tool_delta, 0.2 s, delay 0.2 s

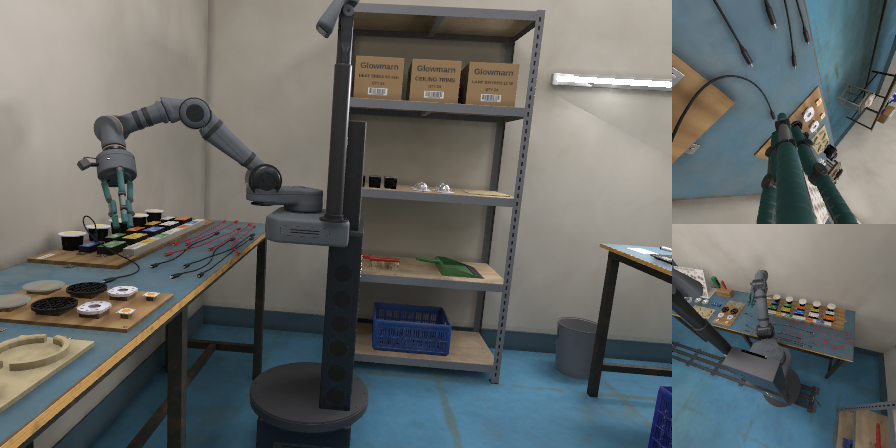R -554 224 1231, 32 82 -48, 95 -29 14, 24. Base. Camera 1124, 1 16 99, 100 -6 0

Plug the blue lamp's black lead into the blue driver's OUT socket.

R468498544514465534500 B500500500
